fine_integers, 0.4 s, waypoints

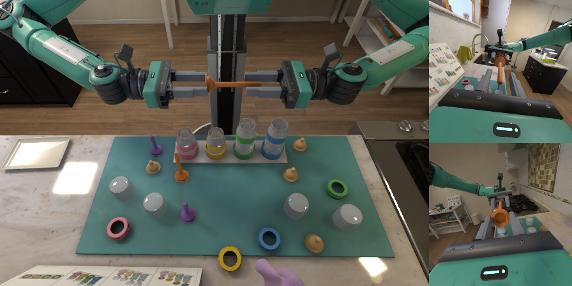R 480 -69 320, 0 100 0, 100 0 0, 40. L 478 39 318, 0 -100 1, -100 0 0, 40. Base. Camera 905 -28 668, -60 -3 -80, -2 100 -2
47984,-6902,32010,-12117,-12124,-12068,4001,47843,3930,31813,11976,-12027,12186,4028,0,0,0

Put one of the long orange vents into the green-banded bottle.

47447,-5527,31222,-14215,-14249,-10428,3435,48052,18168,32353,11980,-12023,12188,4028,-9,-10,-5
